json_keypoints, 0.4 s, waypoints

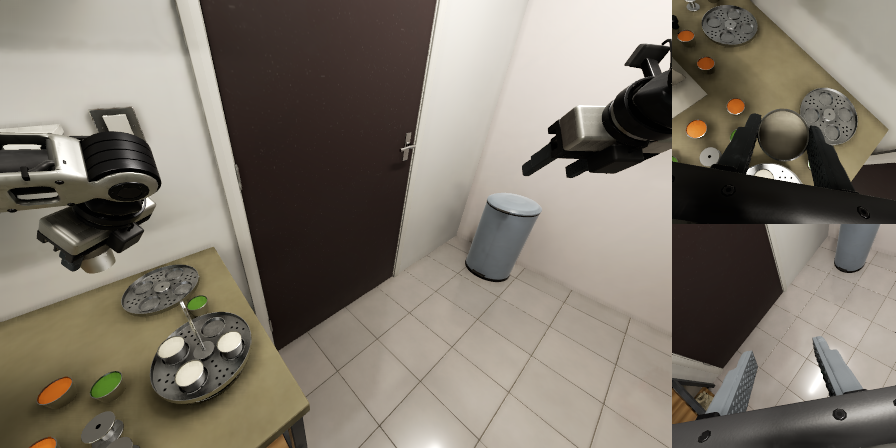R 468 -416 406, 69 -18 -70, -26 -97 0, 57. L 487 322 302, 28 65 -71, 92 -39 0, 46. Base. Camera 129 -12 542, 84 -12 -53, -14 -99 0
{"right": {"points": [386.1, -394.4, 490.5, 478.3, -379.1, 405.9, 458.5, -453.6, 405.9]}, "left": {"points": [453.5, 243.6, 386.9, 517.4, 309.0, 302.4, 456.5, 334.7, 302.1]}, "base": [0.0, 0.0, 0.000]}

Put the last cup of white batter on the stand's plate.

{"right": {"points": [386.3, -394.8, 490.6, 478.5, -379.3, 406.1, 458.6, -453.8, 406.0]}, "left": {"points": [481.6, 157.8, 320.1, 543.1, 223.1, 235.6, 492.0, 246.9, 235.5]}}
